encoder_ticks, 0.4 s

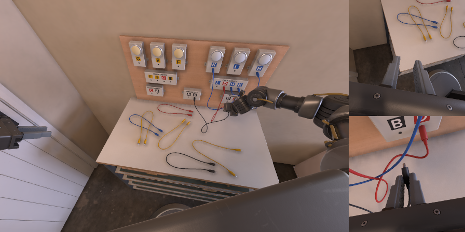R joints 64 59 -86 92 -44 -40 129, 598 -481 126, 54 -21 -82, -37 -93 0, 11. L joints 40 76 -25 117 -68 7 79, 490 389 337, 44 -50 -74, -75 -67 0, 25. Torso joints 872. Base. Head -13 50. Camera 125 -17 744, 63 -14 -77, -22 -98 0
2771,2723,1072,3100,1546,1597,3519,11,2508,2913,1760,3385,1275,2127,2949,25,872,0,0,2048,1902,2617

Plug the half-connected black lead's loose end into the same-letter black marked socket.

2780,2672,1083,2976,1567,1650,3457,0,2507,2914,1760,3386,1276,2127,2949,25,872,0,0,2048,1903,2617
